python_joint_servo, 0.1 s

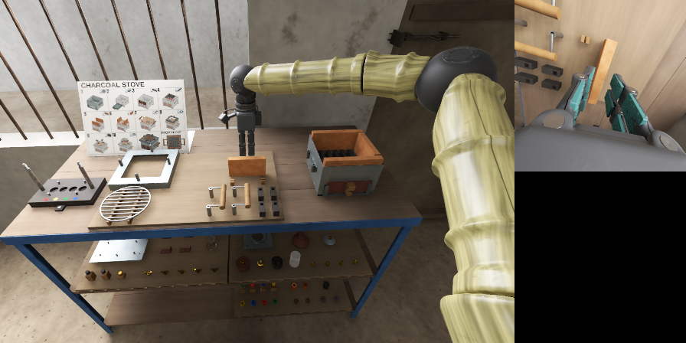R joints 110 27 65 84 -70 -77 -34, 848 -85 135, 1 0 -100, 100 -9 1, 30. Torso joints 578. Base. Head -9 39. Camera 135 -13 617, 76 -12 -64, -15 -99 0
arm.servo_j([1.926, 0.475, 1.139, 1.472, -1.229, -1.348, -0.590])
arm.gripper.move(0.030)
torso.move(0.578)
base.move(0.000, 0.000, 0.000)
head.move(-0.151, 0.689)

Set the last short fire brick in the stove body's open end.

arm.servo_j([1.924, 0.474, 1.137, 1.472, -1.230, -1.345, -0.589])
head.move(-0.148, 0.689)
